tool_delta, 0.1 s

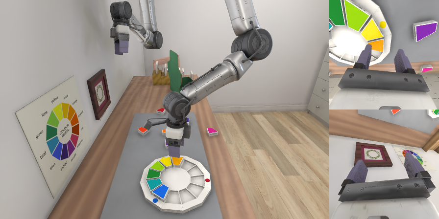R -206 146 899, -8 96 -28, 42 -22 -88, 94. L 27 438 553, 0 100 0, 29 0 96, 58. Base. Camera 514, -2 45 89, 100 4 0

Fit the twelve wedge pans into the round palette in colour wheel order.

R500500500 L516530499500500529500 B500500500
